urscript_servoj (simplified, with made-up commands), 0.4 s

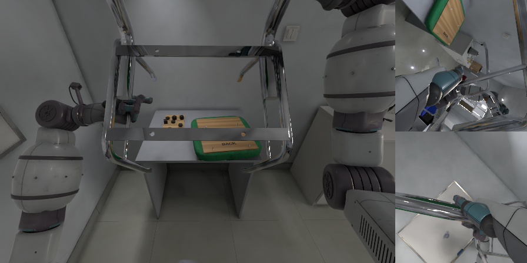R joints 89 22 -2 98 124 -91 53, 582 -137 1452, -76 64 -14, 61 77 18, 0, tips 85 118 98, 32 63 97, 7 52 71. L joints 56 23 5 106 117 -85 109, 653 163 1216, -26 -76 60, -36 65 67, 0, tips 71 -123 96, 32 -57 71, 7 -56 69. Torso joints 431. Base. Head 0 35. Camera 229 0 1400, 81 0 -58, 0 -100 0
right: servoj([1.5531, 0.3853, -0.0392, 1.7021, 2.1673, -1.5822, 0.9331])
right: rq_move(255)
right: set_thumb([0.085, 0.118, 0.098])
right: set_index([0.032, 0.063, 0.097])
right: set_middle([0.007, 0.052, 0.071])
left: servoj([0.9825, 0.4031, 0.0924, 1.8481, 2.0347, -1.4886, 1.8945])
left: rq_move(255)
left: set_thumb([0.071, -0.123, 0.096])
left: set_index([0.032, -0.057, 0.071])
left: set_middle([0.007, -0.056, 0.069])
set_torso([0.431])
set_base([0.000, 0.000, 0.0000])
set_head([0.0013, 0.6187])

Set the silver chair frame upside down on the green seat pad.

right: servoj([1.6022, 0.3871, -0.0090, 1.6863, 2.0980, -1.6689, 0.6331])
right: set_thumb([0.084, 0.118, 0.099])
right: set_index([0.032, 0.061, 0.091])
right: set_middle([0.008, 0.054, 0.067])
left: servoj([1.1677, 0.3453, 0.0503, 1.6083, 1.9601, -1.5658, 1.5403])
left: set_index([0.033, -0.060, 0.070])
left: set_middle([0.007, -0.059, 0.065])
set_base([0.000, 0.000, 0.0001])
